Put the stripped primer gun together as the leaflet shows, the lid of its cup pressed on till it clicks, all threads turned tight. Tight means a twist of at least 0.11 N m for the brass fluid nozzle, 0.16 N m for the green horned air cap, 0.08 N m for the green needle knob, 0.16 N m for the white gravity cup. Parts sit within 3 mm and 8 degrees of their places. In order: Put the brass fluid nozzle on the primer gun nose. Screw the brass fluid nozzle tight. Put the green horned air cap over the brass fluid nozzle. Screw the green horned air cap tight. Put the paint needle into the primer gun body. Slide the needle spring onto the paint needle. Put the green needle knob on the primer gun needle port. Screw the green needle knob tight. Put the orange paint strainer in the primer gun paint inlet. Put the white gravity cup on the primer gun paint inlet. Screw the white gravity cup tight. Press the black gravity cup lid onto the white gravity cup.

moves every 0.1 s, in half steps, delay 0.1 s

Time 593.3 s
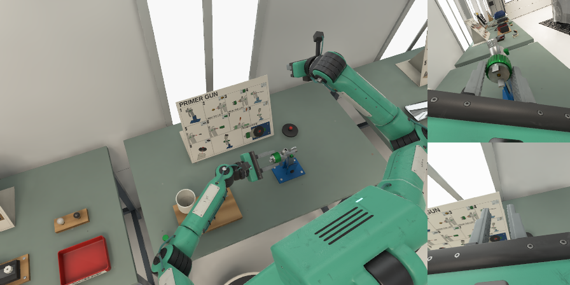C557 R570686452476564573595500532026e657695376 L559751395592500538533550420039e468740291

hold
hold
hold
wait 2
R489498482499496497489 L491498492
R479498465499488495500 L481498489e481496496
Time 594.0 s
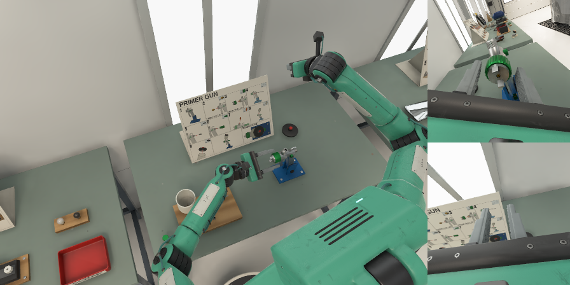C557 R570686452475564572595500532026e657695376 L559751395593500538533549419053e468739291

R466504443498480492500 L472500484
R455514430499474490500 L466498483
R444532417498466487500 L461496480499500502500
R441552410499458486500 L454492480497498501500
R442572413501456487500 L444484477489492503500
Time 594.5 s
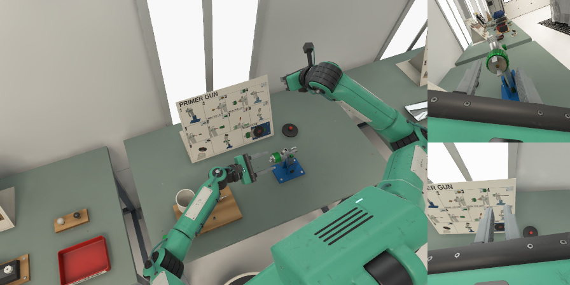C557 R559691435465568564584492554015e658697375 L551751391593501538532549419053e459739286

R444586417501456487500 L434474474481486505500
R446592421502456489500 L422460471474478508500
R448594422503456490500 L412452468467472509500
R455584430502460492500 L417456468465472508500
R462572439503466495500 L422464471469472505500
